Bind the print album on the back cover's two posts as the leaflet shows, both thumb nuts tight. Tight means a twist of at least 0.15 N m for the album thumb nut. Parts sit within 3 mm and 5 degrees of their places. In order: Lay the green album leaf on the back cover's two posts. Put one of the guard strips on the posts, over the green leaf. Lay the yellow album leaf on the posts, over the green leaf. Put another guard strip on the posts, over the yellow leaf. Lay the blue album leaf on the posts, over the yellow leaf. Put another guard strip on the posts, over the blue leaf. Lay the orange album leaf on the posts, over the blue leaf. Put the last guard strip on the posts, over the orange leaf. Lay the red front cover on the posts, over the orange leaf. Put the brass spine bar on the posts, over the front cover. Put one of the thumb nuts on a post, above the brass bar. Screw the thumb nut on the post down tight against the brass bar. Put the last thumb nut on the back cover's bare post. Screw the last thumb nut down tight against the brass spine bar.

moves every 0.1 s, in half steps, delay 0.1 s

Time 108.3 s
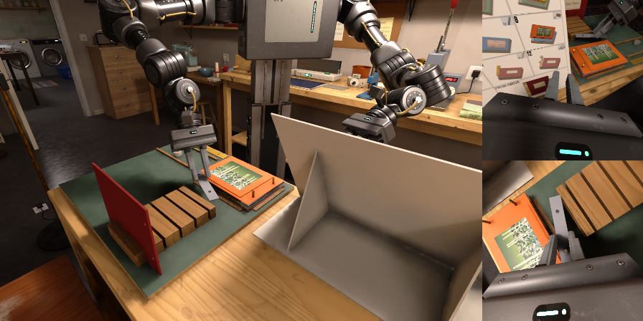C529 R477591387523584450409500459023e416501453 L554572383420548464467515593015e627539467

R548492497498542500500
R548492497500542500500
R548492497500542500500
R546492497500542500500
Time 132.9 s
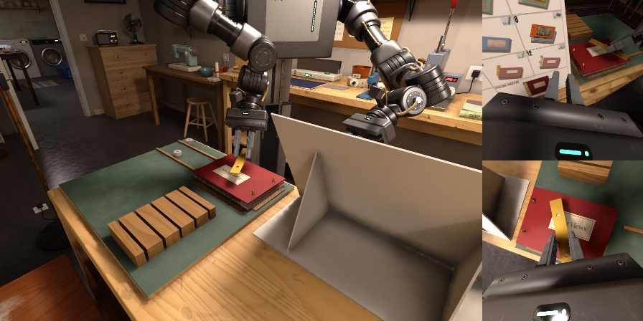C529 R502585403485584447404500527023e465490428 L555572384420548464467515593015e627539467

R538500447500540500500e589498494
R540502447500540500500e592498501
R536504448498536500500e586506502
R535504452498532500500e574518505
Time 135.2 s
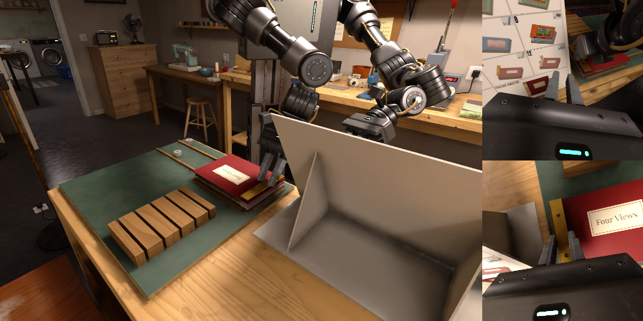C529 R516592383462583460428500569023e499496428 L555572384420548464467515593015e627539467

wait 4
R500500500500500500510
R500500500500500500507
hold
hold
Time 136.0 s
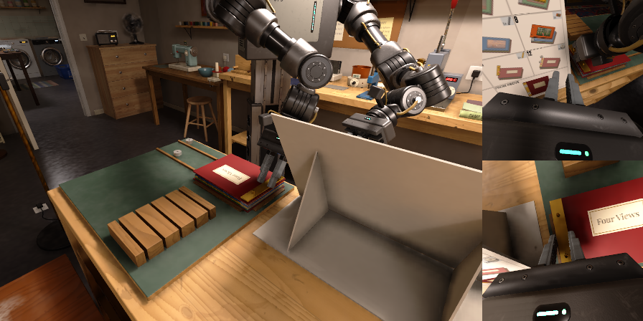C529 R516593383462584460428500569027e499497428 L555572384420548464467515593015e627539467

hold
hold
R500494502500500500504
R498486504
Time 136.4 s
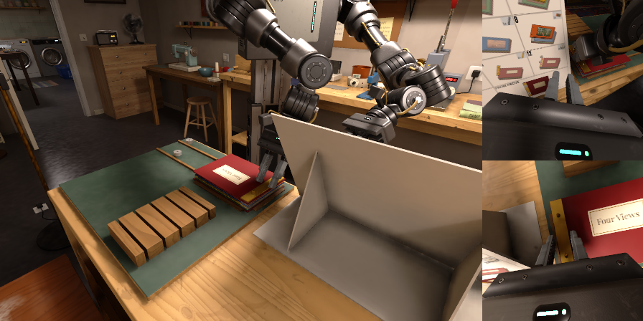C529 R516593383462583460428500569030e499497428 L555572384420548464467515593015e627539467

R487476511500498500505
R472472522500496500500
R453470537498492500503
R434472549498490500500
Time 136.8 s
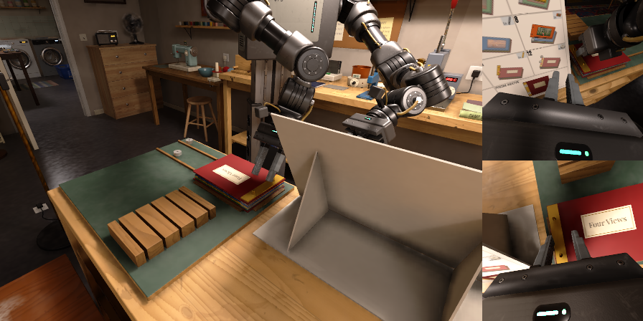C529 R512588386463583459426500568038e495493427 L555572383420548464467515593015e627539467

R421476561500488500500e414458496
R413480566500486502500e424450501
R411482572500486502505e425452505
R411484572500486500500e425468507
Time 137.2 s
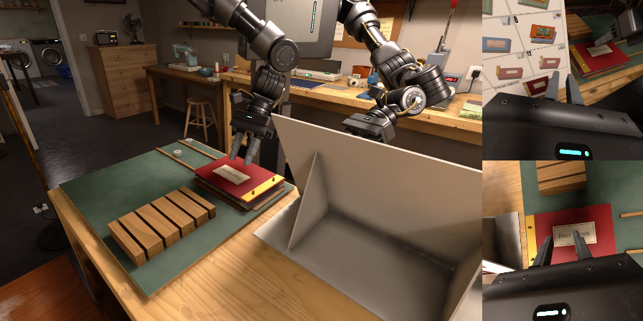C529 R497583398466583455420501561043e480485426 L554572383420548464467515593015e627539467

R411488572500486500500
R409496572500486502500
R409504572500486502500
R409508570500486502500
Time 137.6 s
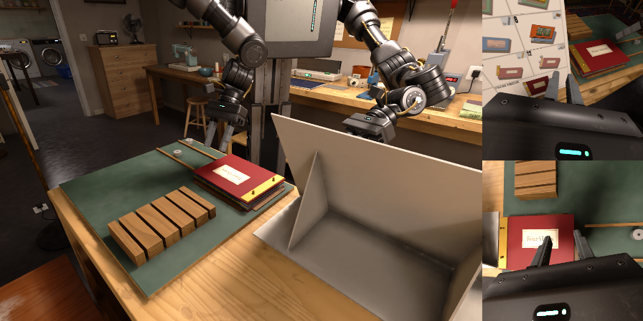C529 R479582412471582451415501552043e464480428 L554572384420548464467515593015e627538467

R411510570500486500500
R411514570500486500500
R413518570500488502500e403530539
R419522564500488502500e392534554 Le502504500
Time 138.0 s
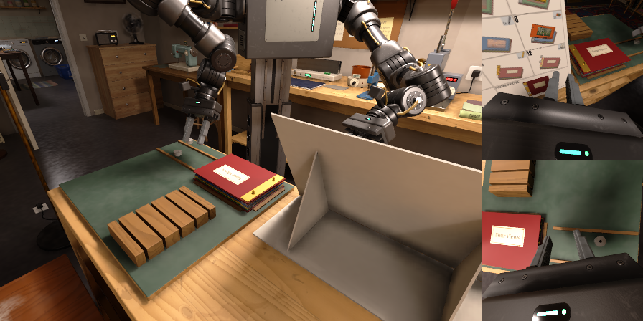C529 R461584426476582449410501544043e445484434 L555572383420548464467515593015e627538467

R434526555500490500500e372542577
R449530542500492500500e359560600
R466524526498494500500e383550600
R481522513e424542575
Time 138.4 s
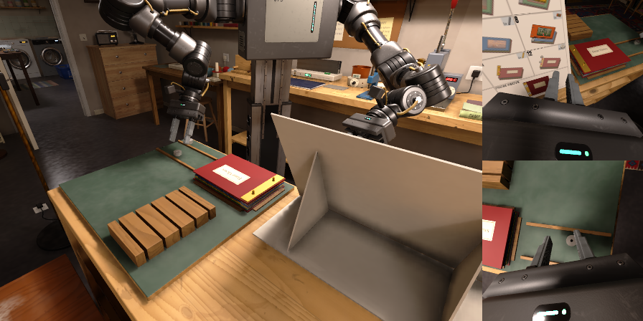C529 R449589436479582447407500538043e421493448 L555572383420548464467515593015e628539467

R494514506e463524543
R502506500e487512517
Re498502506
hold
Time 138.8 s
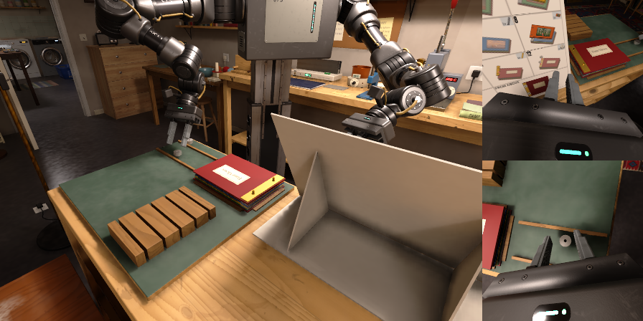C529 R447592437479582446407500537043e411498458 L554572384420548464467515593015e628539467

hold
hold
hold
hold
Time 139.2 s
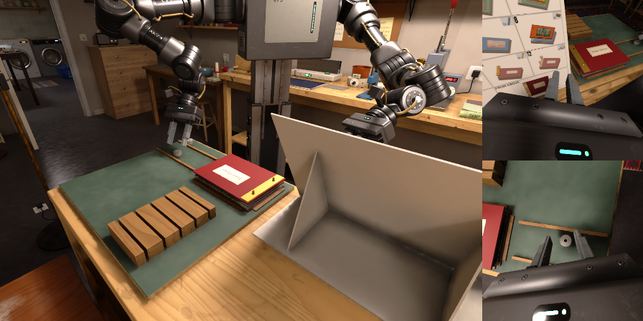C529 R447592437479582446407501537043e411498458 L554572384420548464467515593015e628539467

R502512500e489516515
R498524500e475526534
R494532500502500500500e469534548
R494532500e471528546
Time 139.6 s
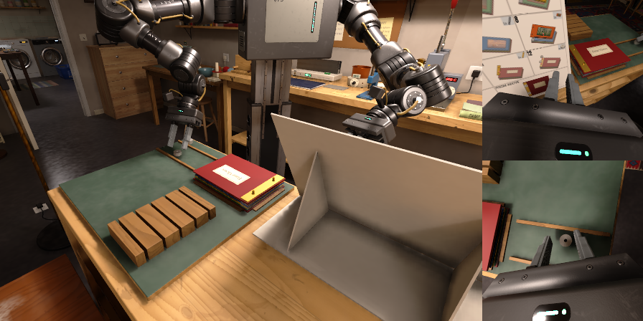C529 R447595437479582447407500537043e409501460 L555572383420548464467515593015e628539467

R498526500e479520535
R502516500e489510519
Re495504510
R502500500
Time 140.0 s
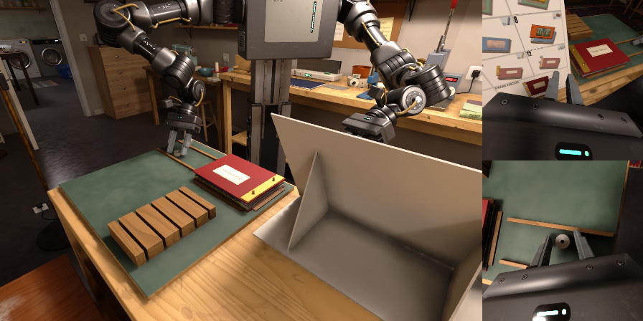C529 R447600437479582447407500537043e404505467 L554572384420548464467515593015e628539467

hold
hold
R500500500500500502500
R500500500500500502467
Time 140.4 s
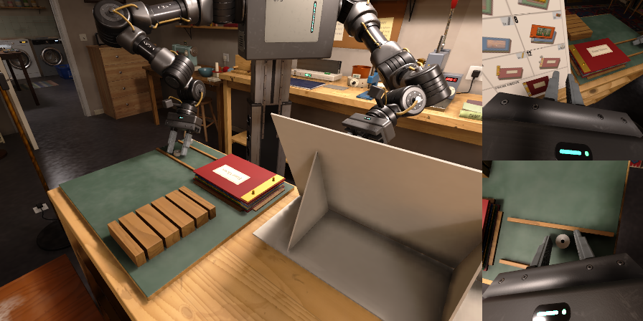C529 R447600437479582447407500537043e404505468 L554572384420548464467515593015e628539467

hold
hold
hold
hold
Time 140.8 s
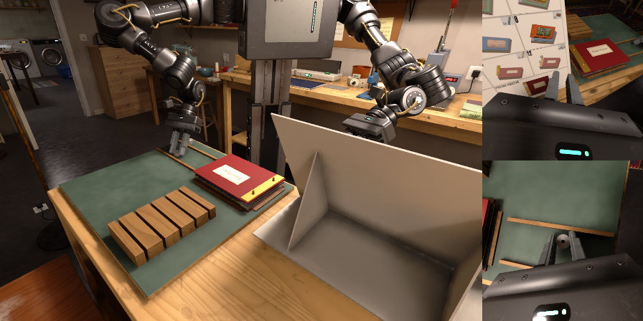C529 R447600437478582447407499537025e405505466 L555572383420548464467515593015e628539467

hold
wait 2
R502492500
R504484498
R513474489500498500500
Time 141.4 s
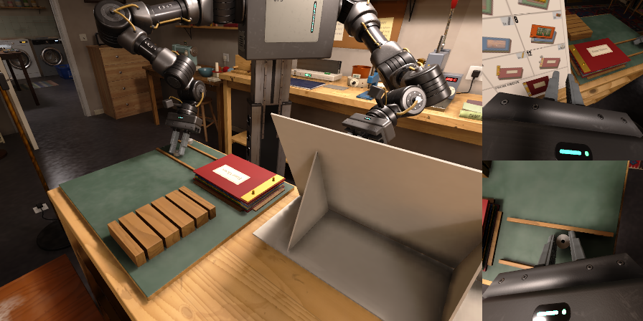C529 R447599437478582447407500537025e405505466 L554572384420548464467515593015e628539467

R522470477500496500500
R539468459500494500500
R552472442500492500500
R570480425500490502500
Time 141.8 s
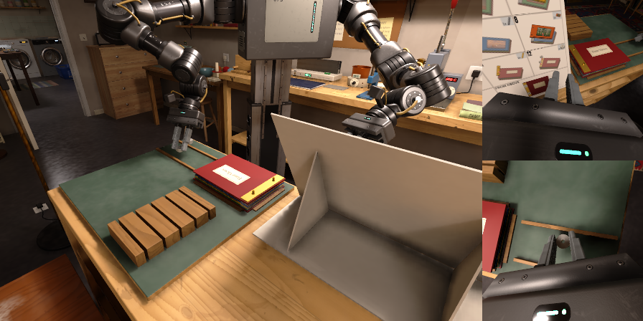C529 R451594433480582446406500535025e411502458 L554572384420548464467515593015e628539467

R578486415500488502500
R587488410500488500500e572486443
R586488412500488500500e564488450
R586488412500488500500e563490456
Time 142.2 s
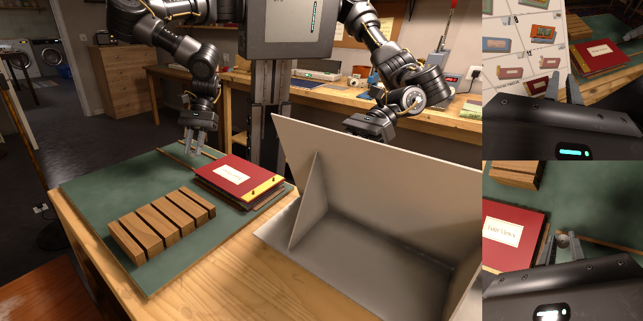C529 R466590417484582445404499528025e425499445 L555572383420548464467515593015e628539467

R586490412500486500500e561492462
R586490412500486498500e558492468
R586490414498486498500e560494470
R586486412498488498500
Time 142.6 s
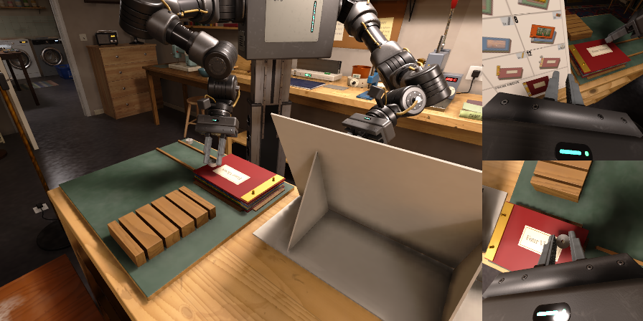C529 R483589399488582444402499519025e438498437 L554572384420548464467515593015e627539467

R584488414498488500500
R578492419500488500500
R571498427500488500500
R556502442
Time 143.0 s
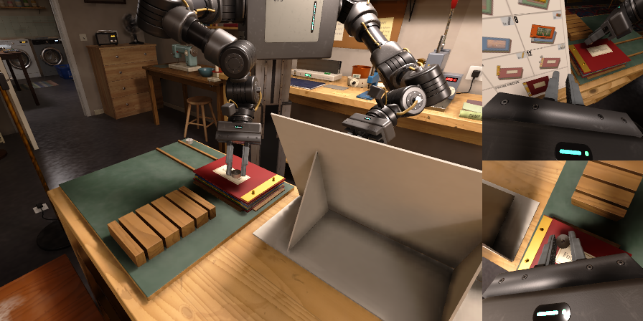C529 R497587384493582443401499512025e451497431 L555572383420548464467515593015e628539467

R539508461498494500500
R520510479
R507510492
R500506500
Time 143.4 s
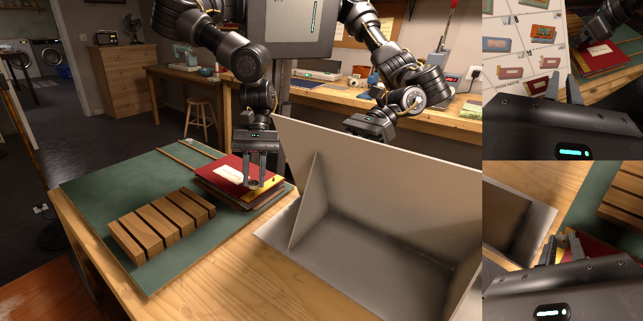C529 R508588373496582443400499506025e459499429 L555572383420548464467515593015e628539467

hold
hold
hold
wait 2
R498500502502498498500
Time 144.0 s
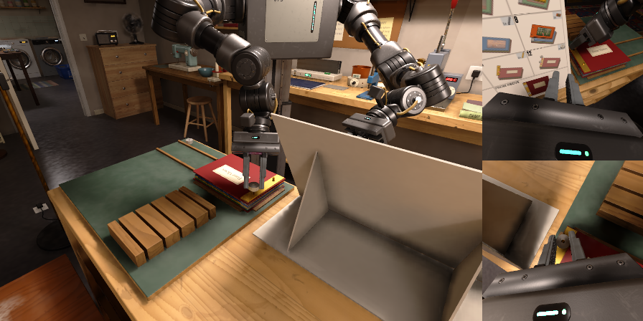C529 R508589373496582443400500506025e459500429 L555572383420548464467515593015e628539467

R498504502
R498506502
R500510502
R500510500
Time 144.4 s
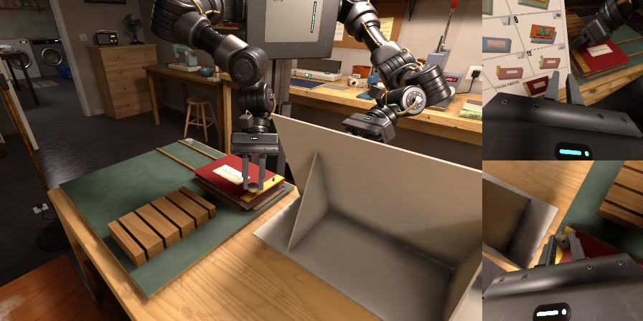C529 R508590373497582444400500505025e459500429 L554572384420548464467515593015e628539467

R500510500
hold
R500500500
hold
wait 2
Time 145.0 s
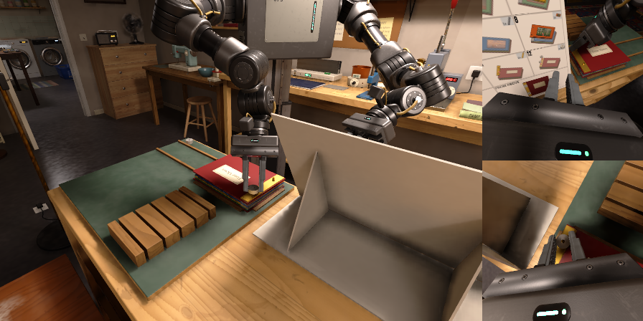C529 R508591373497583444400500505025e459501429 L555572384420548464467515593015e628539467

hold
hold
R500500500500500500512
hold
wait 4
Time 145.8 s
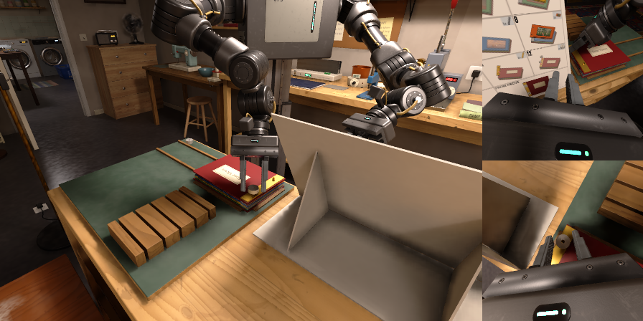C529 R508591373497583444400500505037e459501429 L555572383420548464467515593015e628539467

R500500502504496500500
R500500502512490503500
R500500502522482506500
R502502502528476506500
R504502502530474506500
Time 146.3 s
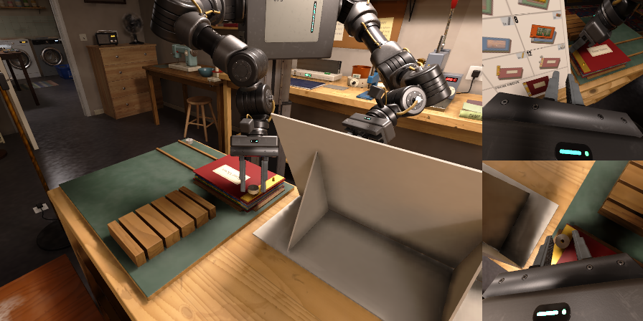C529 R508591373498585448400499501037e459500429 L554572384420548464467515593015e628539467

R502504504530474506500
R500502504530474506497
R500502504530474506500
R500500504530474506500
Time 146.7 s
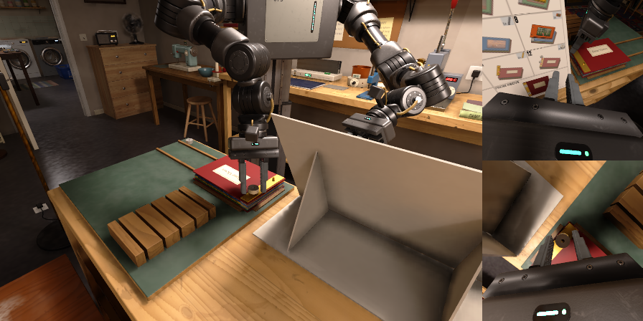C529 R508592374503595469402496480037e463497428 L555572384420548464467515593015e628539467

R500500506530474506500
R500500506530474506500
R500500504526478506500
R500500502520482505500
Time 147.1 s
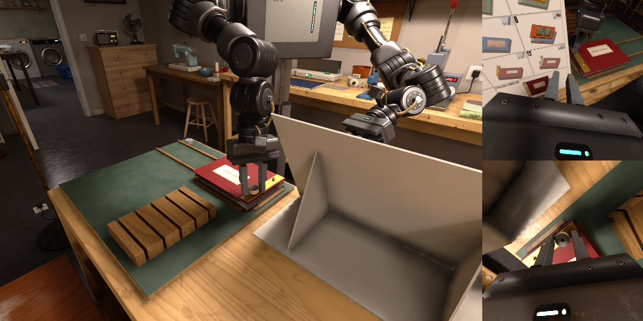C529 R508592375503599489407498463034e473496427 L555572384420548464467515593015e628539467

R500498502512490503500
R498500502506496502500
hold
R500500502500500500481
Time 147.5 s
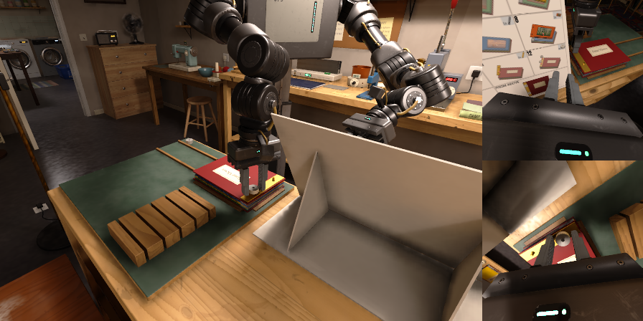C529 R508592375501600499411500455034e482497427 L555572383420548464467515593015e628539467

hold
hold
R500500500
hold
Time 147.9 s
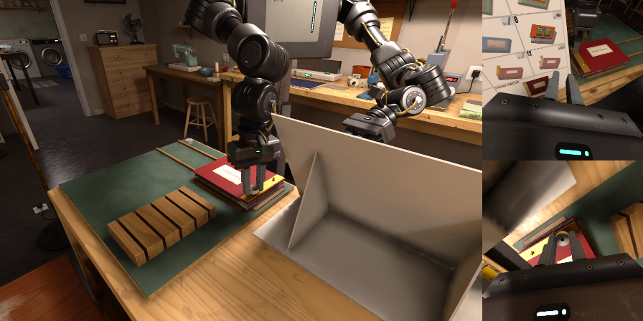C529 R508592375501600499411501455025e482497427 L554572384420548464467515593015e628539467

hold
R500500500500546500500
R500500500500592500500
R500500498500616498500
R500500498500620498500
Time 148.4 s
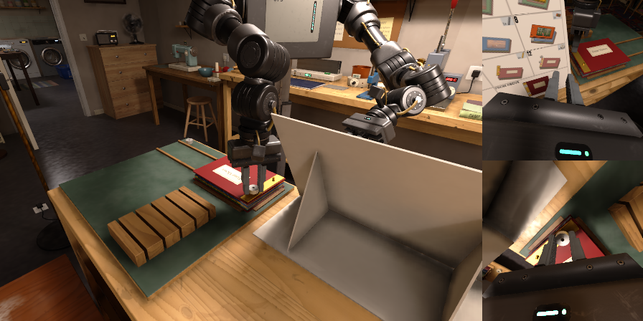C529 R508592375501600499402500482025e482499427 L555572384420548464467515593015e628539467

R500500498500620498500
R498500500502620498500e504512502
R498500500500620498500e498504500
R498500500500620498500e496500500
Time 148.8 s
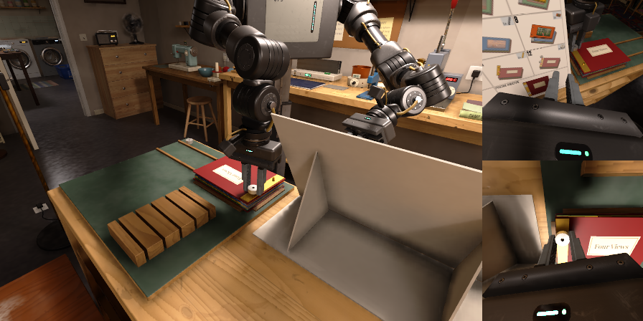C529 R508592375500600499420501559025e482503427 L555572384420548464467515593015e628539467

R498500500500620498500
R498500500500622498500e498500500
R498500500500620498500e496496500
R498500500500620498500
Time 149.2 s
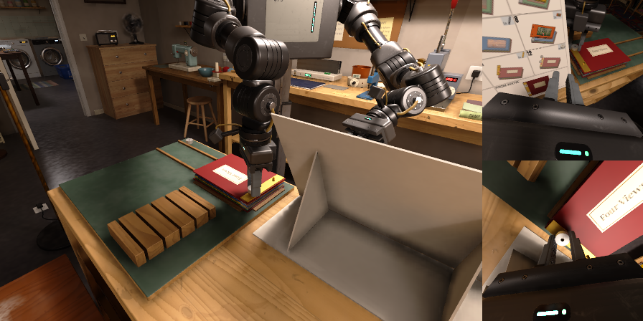C529 R508592375501600499488501599025e483503427 L555572383420548464467515593015e628539467

R498500500500620498500e496502500
R498500502500620498500e496498498
R498500502500620498500e496496498
R498500502502622498500
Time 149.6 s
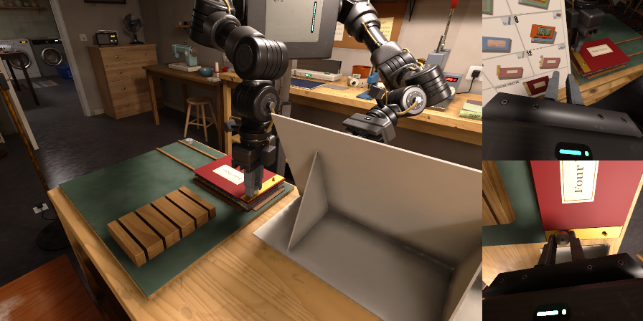C529 R508592375501600499556501583025e482503427 L555572383420548464467515593015e628539467

R498500502502620498500e502502500
R498500502502620498500e500498502
R498500502502620498500
R500500502502614498500
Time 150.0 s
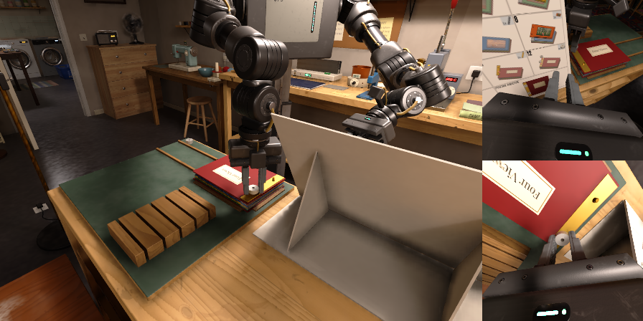C529 R508592375500600499600500505025e482503427 L555572384420548464467515593015e628539467

R500500502500574498500
R500500502500532498500
R500500502500506498500
hold
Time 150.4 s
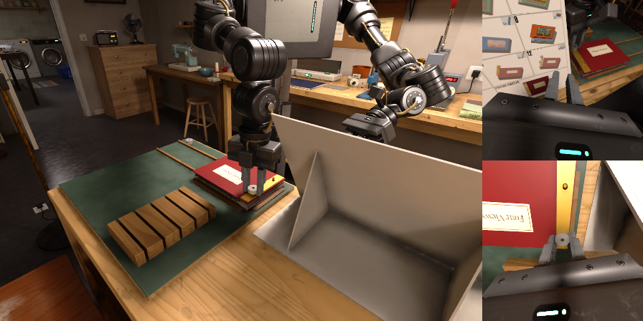C529 R508592375500600499588499453025e483505427 L555572383420548464467515593015e628539467

hold
R500500502500452500510
R500500502500408500507e494480498
R500500502500380500500
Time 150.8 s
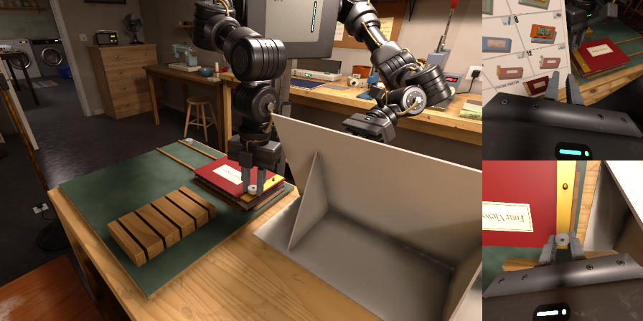C529 R508592375500600499592499460025e483505427 L555572383420548464467515593015e628539467

R500500502498378500500
R502498500498378500500
R500500500500380502500
R500500500500380502500
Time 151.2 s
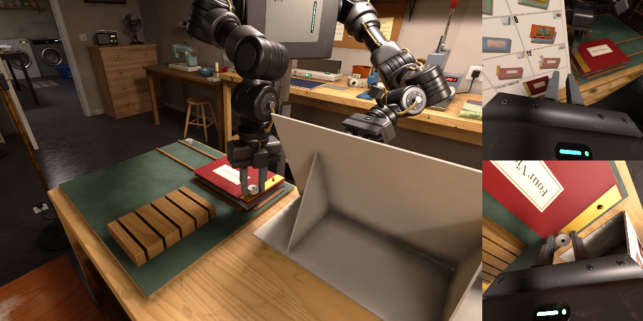C529 R508592375501600499595499530032e481501427 L555572384420548464467515593015e628539467

R500500500498378502500
R500498500498380502500
R500498500498380502500
R500500502500380502500e504490500
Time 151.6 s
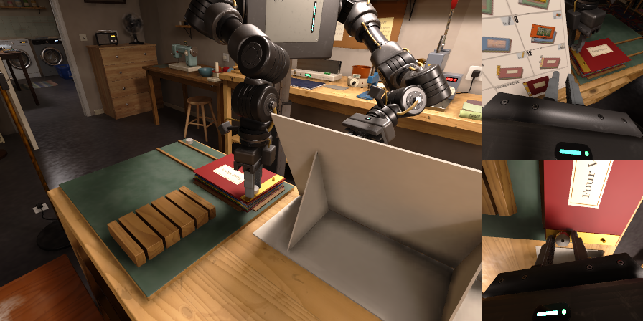C529 R508592375501600499533501595032e482497427 L555572383420548464467515593015e628539467

R500500500500382502500
R500500500500380500500e500502500
R500498500500380500500e498504502
R500500502498380502500e494502500
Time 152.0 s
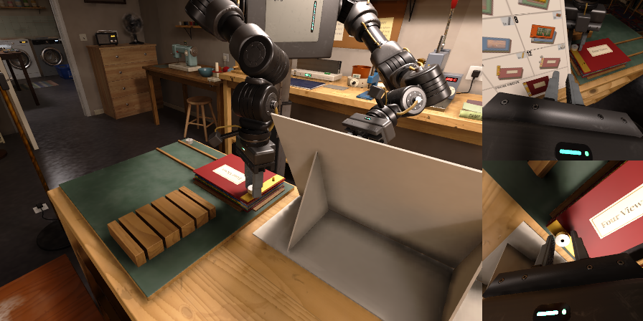C529 R508592375501600499454501589032e483495426 L555572384420548464467515593015e628539467

R500500500498380502500e500500500
R500500500498378502500e498504500
R500500500500378502500
R500500500500380502500e502498502
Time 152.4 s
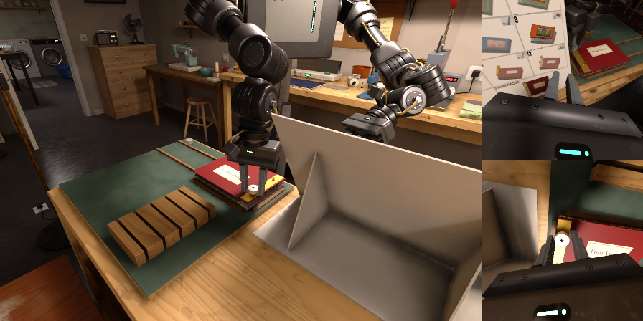C529 R508592375501600499403501526032e482496426 L554572384420548464467515593015e628539467

R500498500500394500483e500500500
R500500500500472500500
R500498500500556498500
R500500500500608498500
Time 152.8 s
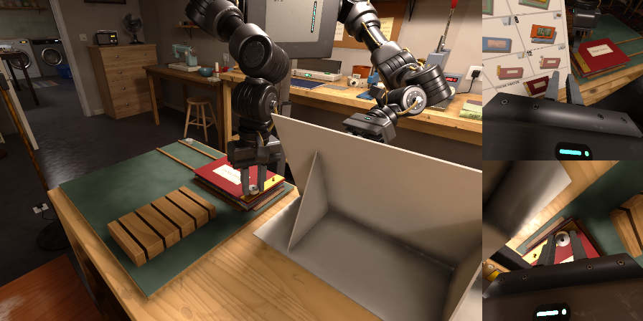C529 R508592375501600499406501466025e483496426 L555572383420548464467515593015e628539467

R500500500500620498500
R500500500500622498500
R500500500500622498500
R500500500500620498500
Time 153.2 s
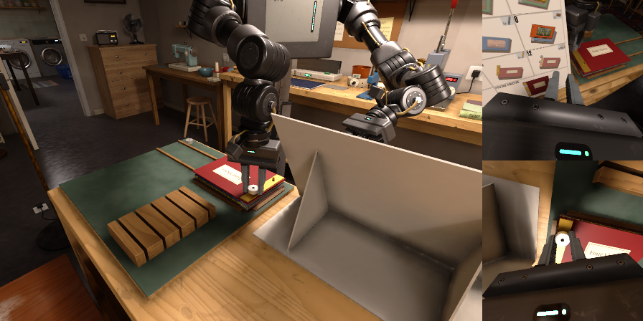C529 R508592375500600499409501540025e482500427 L555572383420548464467515593015e627539467

R500500500500618498500e500514502
R498500500500620496500e498506498
R498500500500620496500e496500498
R498500500500620498500e498500500
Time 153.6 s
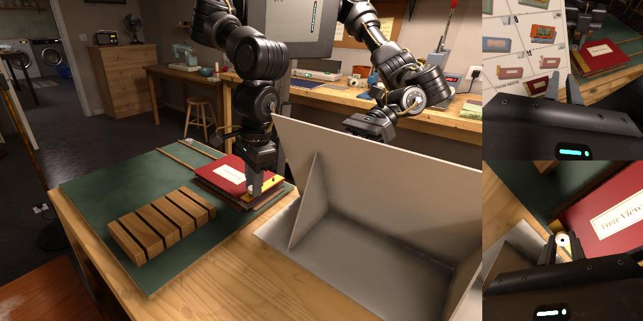C529 R508592375500600499467501594025e482503427 L555572383420548464467515593015e627539467

R498500500500620498500e498500498
R498500500502620498500e498500502
R498502500502622498500e502500500
R498500502502620498500
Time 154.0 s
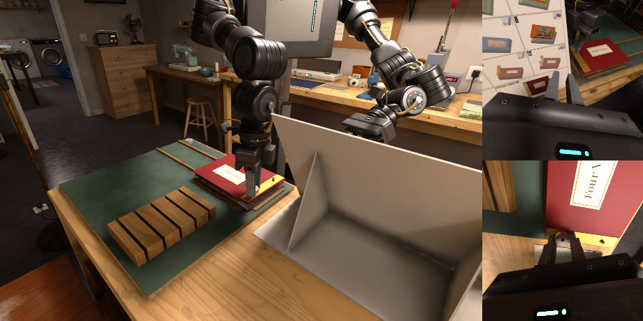C529 R508592375501600499546501589025e482503427 L555572383420548464467515593015e627538467

R498500502502620498500e498504500
R498502502502620498500e500500500
R500500502502620498500e502496500
R500500502502620498500
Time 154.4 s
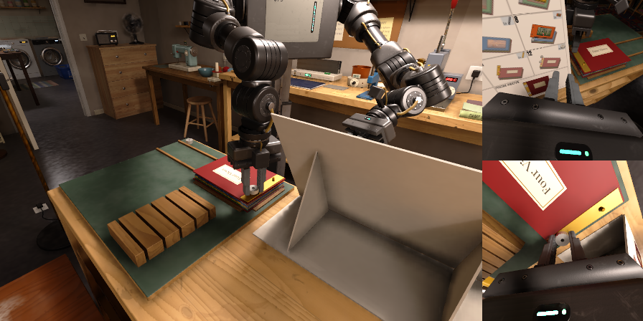C529 R508593375501600499596500526025e482504427 L555572383420548464467515593015e628539467

R500500502502614498500
R500500502500576498500
hold
hold
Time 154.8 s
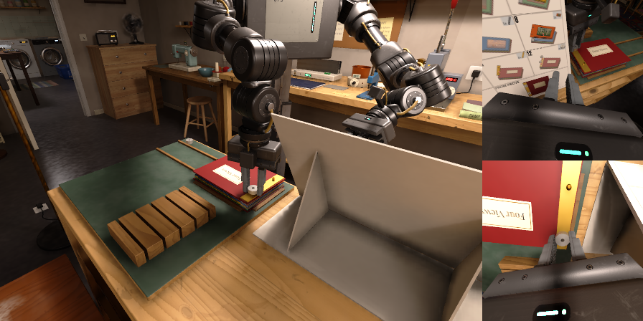C529 R508593375500600499590499456025e483505427 L555572383420548464467515593015e628539467

hold
R500500500500454500510e498488500
R500500500500408500507
R500500500500382500500
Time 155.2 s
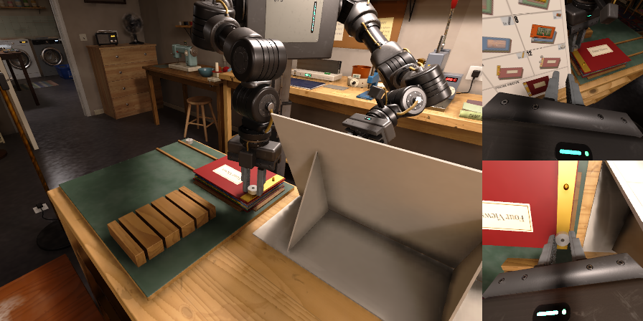C529 R508593375500600499592499462025e483505427 L555572383420548464467515593015e628539467

R500500500498380500500
R500500500498378502500
R500500502498380502500e498474496
R500500500500380502500
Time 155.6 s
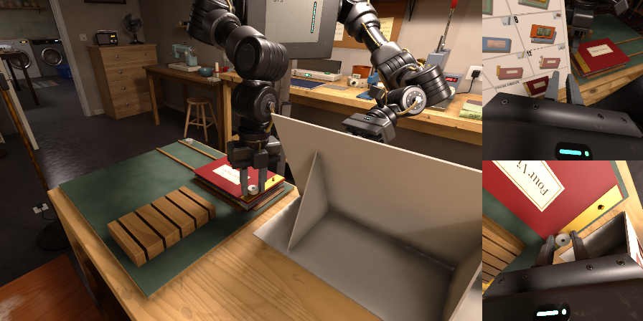C529 R508593375501600499591500541032e481501427 L554572383420548464467515593015e628539467

R500498500500382502500
R502500500500380502500
R502498500498380500500e496486496
R500500500498382500500
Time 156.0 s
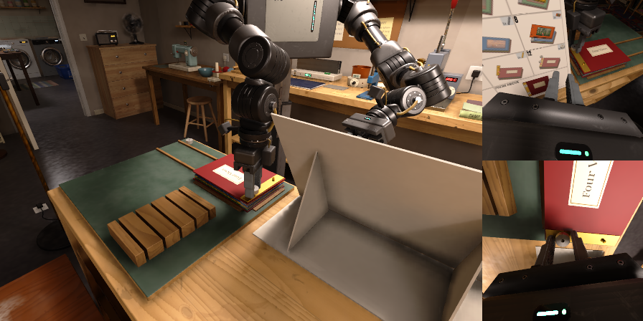C529 R508593375500600499532501595032e483497427 L555572384420548464467515593015e627539467

R498500500498380502500e496498500
R500498500500380502500e502504502
R500500502500380502500 Le500500500
R500498500500380502500e502498502
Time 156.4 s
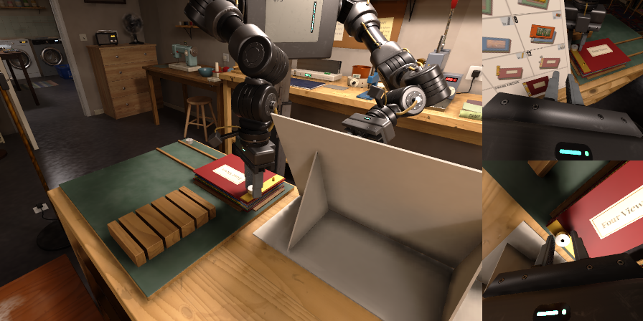C529 R508593375501600499453501588032e482496426 L554572384420548464467515593015e628539467

R500498500498380502500e498504500
R500502502498380500500e494510498
R498500500498380500500e496500498
R500500500500378502500e504500500
